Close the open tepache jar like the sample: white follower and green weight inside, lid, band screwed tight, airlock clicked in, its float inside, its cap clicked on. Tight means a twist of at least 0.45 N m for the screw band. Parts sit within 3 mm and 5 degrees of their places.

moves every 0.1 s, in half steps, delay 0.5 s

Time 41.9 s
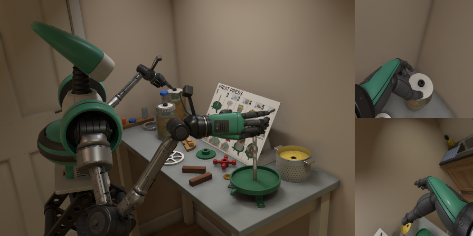C521 R544601509559515579580494441096t515488623i521606624m504606625r487607622l472604602e441660471 L476653770568571517525499403062t514500625i515402623m505446598r489458583l479463568e390659689

L493506495501506506500t500491507i500508507m500509507r500509508l503508508
L484514491502512512500t500488509i500511510m500512510r500511510l502505505
L473520487503518516500t500490508i500511509m500511509r500510508l501504504
L466526483504524520500t500493506i500505504m500504504
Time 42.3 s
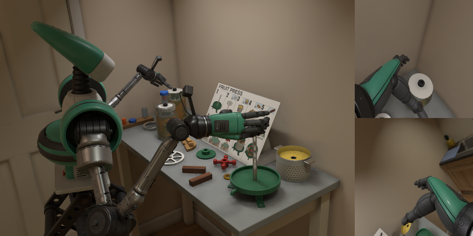C521 R544601509559515579580494441096t515488623i521606624m504606625r487607622l472604602e441660471 L476653770568571517525499403096t514536607i521371607m503371609r487372606l469380590e390659689

L461532480507528523500i500503501m500501500
L461534480507528525500t500491504i500510504m500505501
L461534480505528525500t500504497i500502501m500502501
L461534478505528525500t500502499
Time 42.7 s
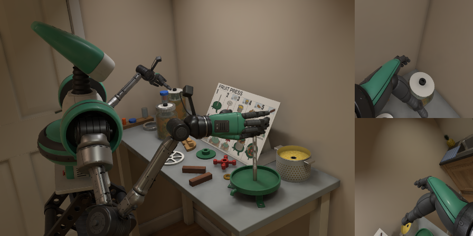C521 R544601509559515579580494441096t515488623i521606624m504606625r487607622l472604602e441660471 L474655769566574515521501402096t515529612i521377613m504377614r487377612l472385594e388659689

L464536475505530525500t500492502i500502501m500501501
L468538474505530525500t501474507i500512504m500507502e460494492
L471538471507528525500t500500499i500498500m500499500e461492492
L473538471507528525500t500509497i500494498
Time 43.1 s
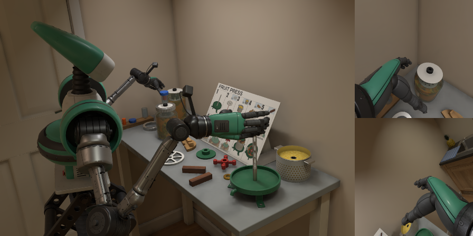C521 R544601509559515579580494441096t515488623i521606624m504606625r487607622l472604602e441660471 L466661765556583507503507400096t515521619i521385618m504383618r487383616l472386595e380660687

L476540466505528525500t500516495
L480542465505528525500
L484544463505528525500
L486542462505530525500
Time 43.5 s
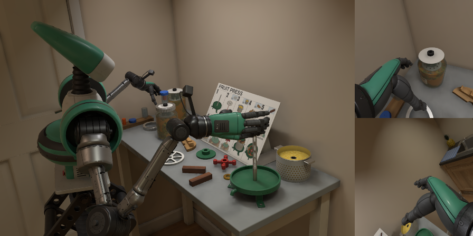C521 R544601509559515579580494441096t515488623i521606624m504606625r487607622l472604602e441660471 L458669759541591501480510402096t515512621i521390621m504387620r487383616l472386595e371659685

L486540462505528523500
L489536466507524521500
L490530471504518518500
L494520481502514512500
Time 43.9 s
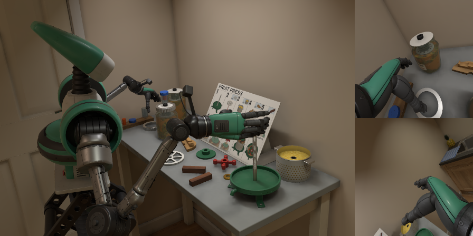C521 R544601509559515579580494441096t515488623i521606624m504606625r487607622l472604602e441660471 L452678753524597499460509409096t515521618i521385619m504384620r487383616l472386595e365658683

L496510491501508506500
hold
hold
hold
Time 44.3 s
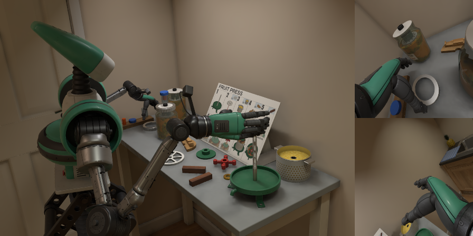C521 R544601509559515579580494441096t515488623i521606624m504606625r487607622l472604602e441660471 L448686745507600501441505419096t515522618i521385619m504384620r487383616l472386595e360657681

hold
L499516504500506500500
L499532506500512500500t500497502i500504503m500503502r500504502l500503502
L497542507500512500500t500497501i500503501m500501500r500505503l500505504
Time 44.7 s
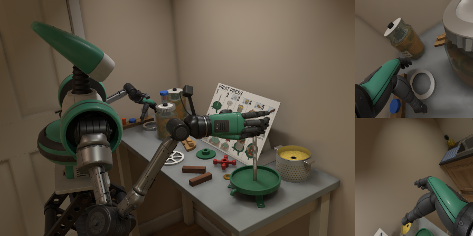C521 R544601509559515579580494441096t515488623i521606624m504606625r487607622l472604602e441660471 L447689743502600502436502423096t515522618i521385619m504384620r487383616l472386595e359657681

L499542506t500489504i500507503m500504501r500508504l500507505
L499540504500502500500t500495503i500507504m500504503r500504502l500503502
L500534500t500492504i500510505m500510505r500507503l500506504
L500520500t500494503i500510503m500511504r500511502l500508505
Lt500489502i500511502m500512502l500509505
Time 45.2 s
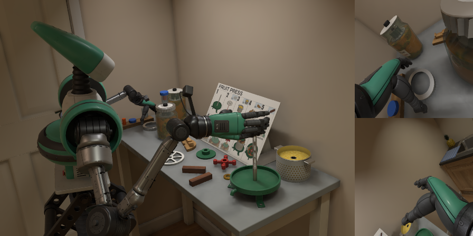C521 R544601509559515579580494441096t515488623i521606624m504606625r487607622l472604602e441660471 L447693743502600502432502427096t515521619i521386620m504385621r487385617l472388597e359657680

Lt500501499i500497499m500511500l500508504
Lt500502499m500505500r500505500l500502501
Lt500495502i500508502m500501501r500505500l500502501
Lt500479505i500517503m500502501
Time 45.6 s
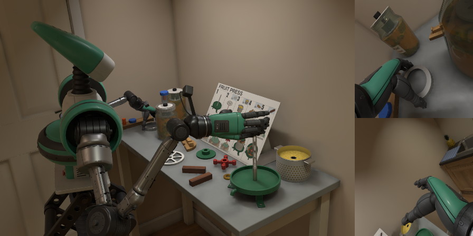C521 R544601509559515579580494441096t515488623i521606624m504606625r487607622l472604602e441660471 L447701744502600501431502428096t515513622i521395624m504392624r487393621l472394601e359659679

Lt500467505i500522503m500505501
Lt501468504i500517502m500507500
Lt501466504i499520501m500512499r500502500l500503501
Li499521501m500512500r500504500
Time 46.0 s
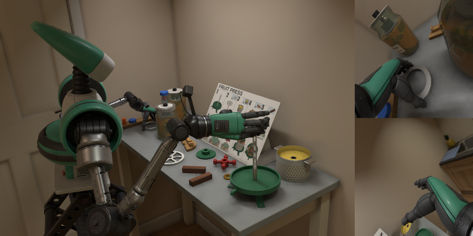C521 R544601509559515579580494441096t515488623i521606624m504606625r487607622l472604602e441660471 L447701744502600502431502428096t515514622i521393624m504401625r487403622l472402606e359659679

Ll500503501
Lt501467504r500504500
L500498500
L500480500
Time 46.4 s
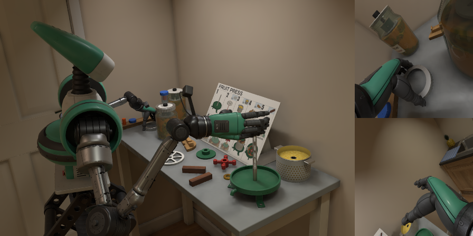C521 R544601509559515579580494441096t515488623i521606624m504606625r487607622l472604602e441660471 L447701744501600501431502428096t515510623i521399625m504400625r487405622l472404607e359659679

L500458500
L502436500502496500500e497482515
L502424502500488500500
L507412503500476500500
L509404504500468500500
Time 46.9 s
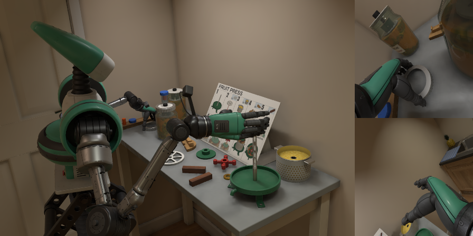C521 R544601509559515579580494441096t515488623i521606624m504606625r487607622l472604602e441660471 L447701744501600501431502428096t515511623i521400624m504401625r487407621l472407608e359659679

L509400506500462500500
L509398506500462500500
L509398506500462500500e532450544
L509400506500462500500e532438546
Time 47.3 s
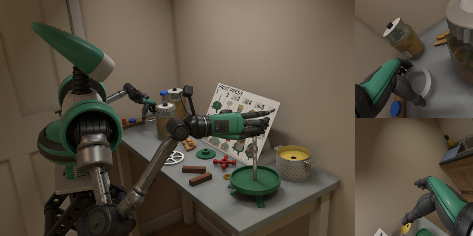C521 R544601509559515579580494441096t515488623i521606624m504606625r487607622l472604602e441660471 L447687744501600502435502424096t515511623i521400624m504400625r487407621l472408608e359656682

L512406508500460500500e535424548
L517414511500462500500
L524426517500462500500
L533442522500462500500
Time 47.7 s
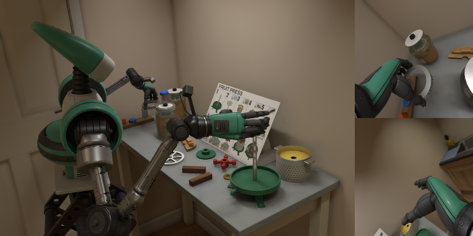C521 R544601509559515579580494441096t515488623i521606624m504606625r487607622l472604602e441660471 L449667746501600502457503410096t515511623i521400624m504400625r487407621l472408608e364651689

L534464527500464500500
L535478531502466500500e539314500
L547494537502466500500
L566510539500466498500t500468504
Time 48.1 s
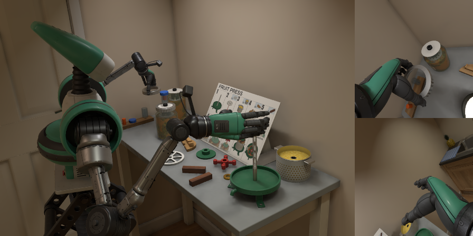C521 R544601509559515579580494441096t515488623i521606624m504606625r487607622l472604602e441660471 L452648748501600502484502401096t515511623i521400624m504400625r487407621l472408608e371636698

L577524547500464498500
L583534552500462498500
L578538549500466498500
L566534541502472498500
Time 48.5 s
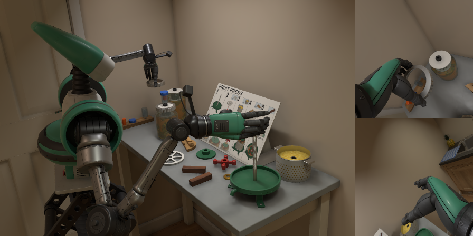C521 R544601509559515579580494441096t515488623i521606624m504606625r487607622l472604602e441660471 L459641754499600503510503401096t515511623i521400624m504401625r487407621l472408608e378603702

L550532532502478498500
L531534520500486500500
L513534512500492500500
L503520505
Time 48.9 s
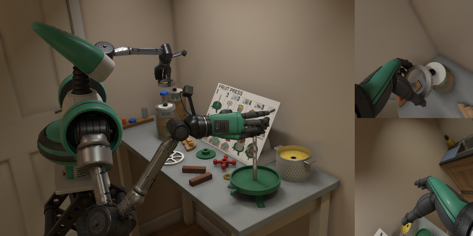C521 R544601509559515579580494441096t515488623i521606624m504606625r487607622l472604602e441660471 L473646764499600502537503407096t515511623i521400624m504401625r487407621l472408608e405587698

L498506502
hold
hold
hold
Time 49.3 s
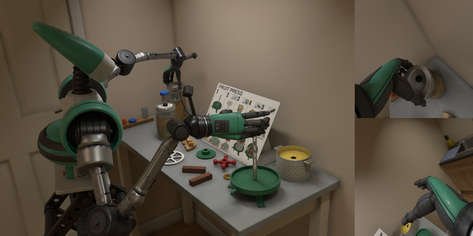C521 R544601509559515579580494441096t515488623i521606624m504606625r487607622l472604602e441660471 L482652770498600502549503413096t515511623i521400624m504401625r487407621l472408608e429597691

Lt499468504r501504500
hold
hold
L495500505498506500500
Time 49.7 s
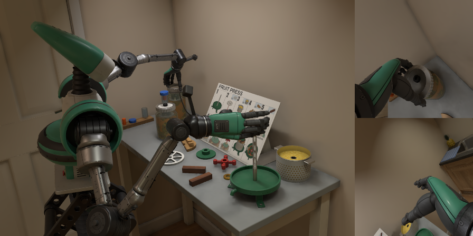C521 R544601509559515579580494441096t515488623i521606624m504606625r487607622l472604602e441660471 L482654771499600503550503413096t515511623i521400624m504401625r487407621l472408608e431599691

L492500510496510501500
L491502514496512501500
L492504512496510501500
L495510507498506500500
L498514502
L500516500
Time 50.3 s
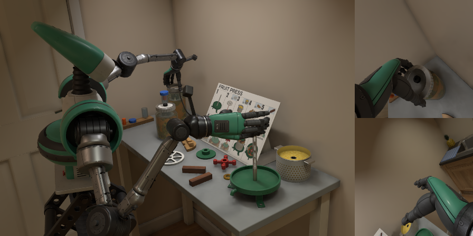C521 R544601509559515579580494441096t515488623i521606624m504606625r487607622l472604602e441660471 L482654771499600502548502412096t515511623i521400624m504401625r487408621l472408608e430599691

L500516500
L500514500
L500514500
hold
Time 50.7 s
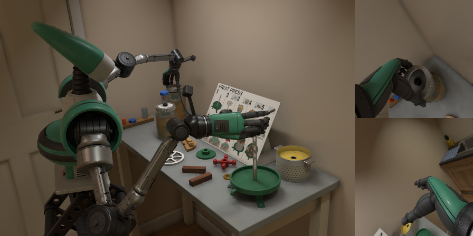C521 R544601509559515579580494441096t515488623i521606624m504606625r487607622l472604602e441660471 L480656773498600500542501409096t515511623i521400624m504401625r487408621l472408608e429600692

hold
hold
Lt502468504i500520502
hold
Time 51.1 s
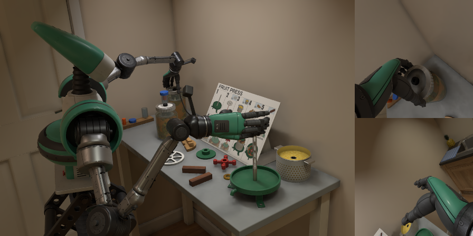C521 R544601509559515579580494441096t515488623i521606624m504606625r487607622l472604602e441660471 L480659773498600500543501410096t514511623i521400624m504401625r487408621l472408608e429601693

L500500502500516500500t502466504i500521502
L500500502500544500500
L500500502500574500500
L500500502500594500500t502465504
L500500500500602500500
L502500500500604500500
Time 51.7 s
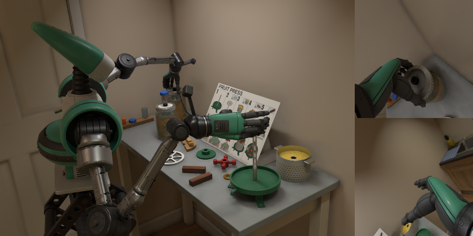C521 R544601509559515579580494441096t515488623i521606624m504606625r487607622l472604602e441660471 L480660773498600500542501409096t514512623i521401624m504401625r487408621l472408608e429602693

L503500497500602500500
L502500498500594498500
L502500498498586498500
L501500496498580500500
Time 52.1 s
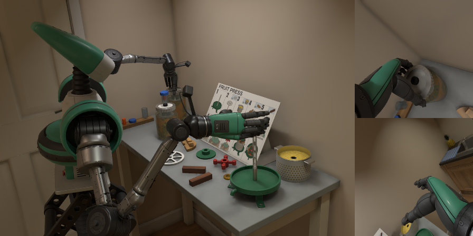C521 R544601509559515579580494441096t515488623i521606624m504606625r487607622l472604602e441660471 L480660773498600501489500401096t515512623i521401624m504401625r487408621l472408608e413596699

L501502496500572500500e534516497
L501500496500546500500
L501500496500520500500
hold
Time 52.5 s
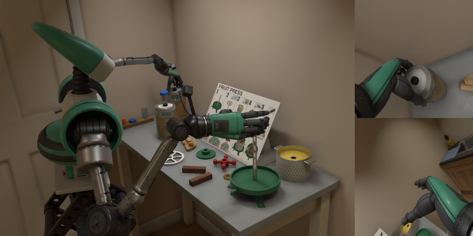C521 R544601510559515579580494441096t515488623i521606624m504606625r487607622l472604602e441660471 L481660773499600502428501431096t516511623i521400624m504401625r487408621l472408608e399601703

hold
L500500500498498498500t500474504i500517502m500509500r500503500
L500498502497496495500t500492502i500506501m500503500r500501500
L500498500497494497500t500501500i500499500m500499500r500499500l500499500
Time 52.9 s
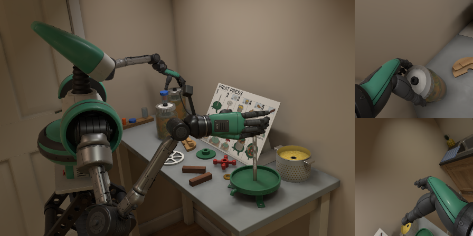C521 R544601509559515579580494441096t515488623i521606624m504606625r487607622l472604602e441660471 L481660773500600503406501465096t515511623i521400624m504401625r487408621l472408608e404604703

L500498500500494498500t500501499i500498500m500498500r500498500l500498500
L500498498500492498500t501501499i500498500m500498500r500498500
Re500502500 L500498498500488498500t501501499i500498500m500497500r500497500l500498499e488484501
L498496498500468500500t501505496i500494499m500493499r500493500l500494497
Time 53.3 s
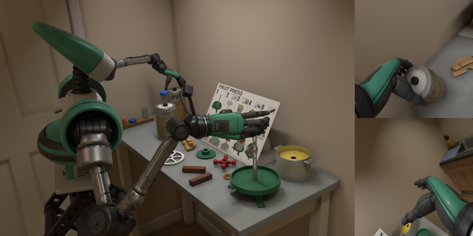C521 R544601509559515579580494441096t515488623i521606624m504606625r487607622l472604602e441660471 L481660774501600502406501465096t515512623i521400624m504401625r487408621l472408608e405605703

L496496501500446502500t500508496i500489496m500489497r500485499l500492496
L496498501500430502500t500506497i500491496r500484496l499486493
L498498500502424500500t502502499i500495497r500488496l500488493
L500498500502418500500t502498501i500499499m500498499
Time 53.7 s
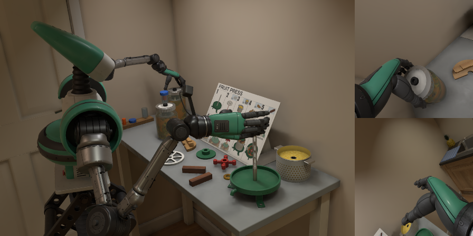C521 R544601509559515579580494441096t515488623i521606624m504606625r487607622l472604602e441660471 L481660773503600501408503461096t515514622i521398624m504398625r487405621l472407608e403605703

L500500502502412500500t500498501i500501501m500501501r500499500l500495497
L500500502500406500500t498500500i500505503m500506503r500503503l499505503
L500500500500404500500t498500500i500506503r500504503l499504503
L502502498500412500500t499499501i500508504m500506502r500505503
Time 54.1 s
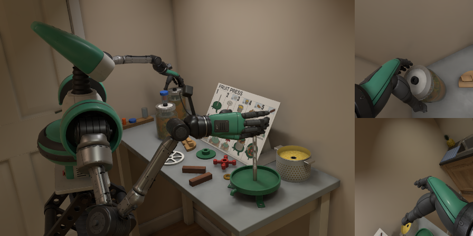C521 R544601509559515579580494441096t515488623i521606624m504606625r487607622l472604602e441660471 L481660773501600501430502429096t515521618i521388621m504388623r487390619l472399604e400598702

L502502498500424502500t500497502m500506501r500507502l500504502
L502502498498446502500t500495503m500505500r500506501l500505502
L501502496498472500500t500494503i500502501m500505500r500505500l500505502
L500502498500490500500t500494503i500505501m500505500r500505500l500505502
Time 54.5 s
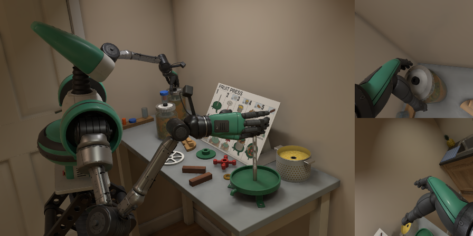C521 R544601509559515579580494441096t515488623i521606624m504606625r487607622l472604602e441660471 L480660774501600502485502401096t515519619i521390622m504390624r487388619l472396603e410588697

L498500498500496500500t500494502i500506501m500505500r500505500l499506501
L498502500500514500500t500499500i500501500m500505500r500505500l499505501
L500504502500542500500t500491503i500503501m500502500r500505500l499493497
L500504502500572500500t500478505i500510502m500504500
